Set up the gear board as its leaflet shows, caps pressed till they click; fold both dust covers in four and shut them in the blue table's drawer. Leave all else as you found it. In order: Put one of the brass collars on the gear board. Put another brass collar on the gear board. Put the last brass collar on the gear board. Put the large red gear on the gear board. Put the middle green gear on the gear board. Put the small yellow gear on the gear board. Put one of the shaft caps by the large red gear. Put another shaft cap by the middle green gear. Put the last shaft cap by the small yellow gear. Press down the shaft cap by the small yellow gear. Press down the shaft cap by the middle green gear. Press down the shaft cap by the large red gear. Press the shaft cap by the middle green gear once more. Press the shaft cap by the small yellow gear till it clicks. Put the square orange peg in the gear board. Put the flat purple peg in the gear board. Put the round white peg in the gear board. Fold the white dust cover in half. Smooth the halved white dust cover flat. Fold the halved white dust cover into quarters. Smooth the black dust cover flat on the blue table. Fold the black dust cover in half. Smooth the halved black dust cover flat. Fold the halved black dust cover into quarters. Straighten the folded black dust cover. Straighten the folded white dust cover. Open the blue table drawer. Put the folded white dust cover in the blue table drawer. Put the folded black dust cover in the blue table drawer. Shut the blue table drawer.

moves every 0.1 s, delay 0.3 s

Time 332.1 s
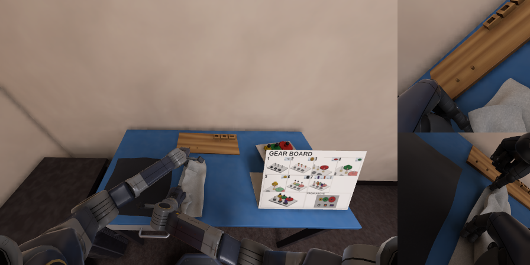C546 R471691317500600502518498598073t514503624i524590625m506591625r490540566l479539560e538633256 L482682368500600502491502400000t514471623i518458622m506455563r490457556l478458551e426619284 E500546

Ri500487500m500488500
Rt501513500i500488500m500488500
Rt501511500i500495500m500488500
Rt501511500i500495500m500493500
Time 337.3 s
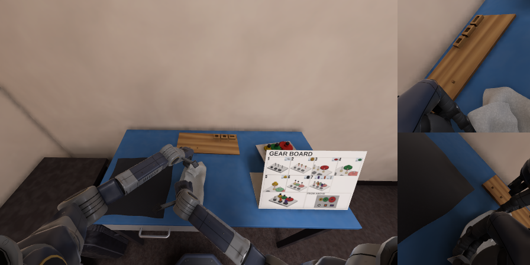C546 R481679318500600500470500595000t517539622i524555625m507554624r490543556l478542551e551636245 L487677363500600500453500412000t514471623i518458622m506455563r490457556l478458551e418613285 E500546

R510483500500493500500 L507485499500507500500
R509484499500494500500 L506487498500505500500e498490509
R506488499500496500500 L504490499500503500500e498492507
R503493500 L502493499
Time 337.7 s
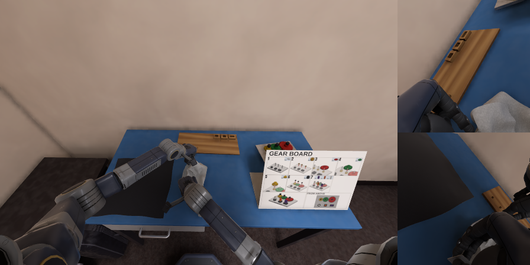C546 R486672319500600500458500591000t517539622i524555625m507554624r490543556l478542551e553636242 L490671363500600500441500419000t514471623i518458622m506455563r490457556l478458551e418610289 E500546

R502496500
L501499499
hold
hold
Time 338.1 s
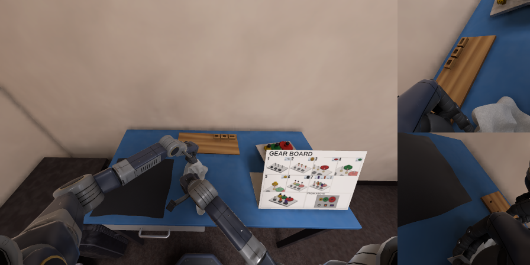C546 R487668319500600500454500589000t517539622i524555625m507554624r490543556l478542551e553636242 L491668363500600500439500421000t514471623i518458622m506455563r490457556l478458551e417608290 E500546

hold
R503496499 L502495499
R506490498501500501500 L504490499501501499500
R510482498503500502500 L507481499503501498500
R514476498504500502500 L509474499503500498500
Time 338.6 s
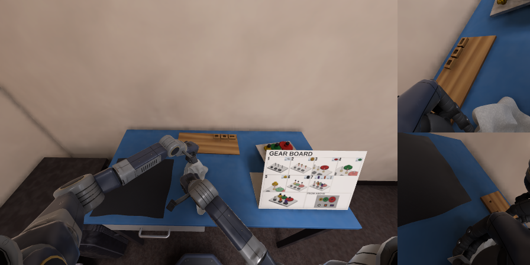C546 R488667319500600500454500589000t517539622i524555625m507554624r490543556l478542551e553636242 L492667363500600500439500421000t514471623i518458622m506455563r490457556l478458551e417607291 E500546

R516472498504500501500 L511470499503500498500
R516471498504500501500 L511469499504500497500
R514470498504500502500 L509468500504500497500e497492505
R511468498504500502500 L507467500504500497500e497490506
